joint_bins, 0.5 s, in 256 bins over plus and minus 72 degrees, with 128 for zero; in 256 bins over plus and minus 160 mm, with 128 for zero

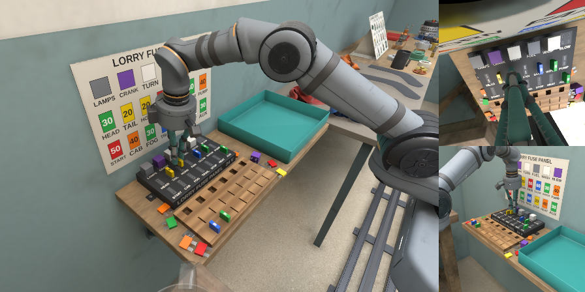R joints -5 -15 56 55 -23 75 -32, 707 174 73, 10 0 -99, 51 -86 5, 11. Torso joints 726. Base. Camera 265 519 542, 50 -62 -61, -76 -65 3

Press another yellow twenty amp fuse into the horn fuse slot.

129 127 128 130 130 124 131 12 128 128 128 128
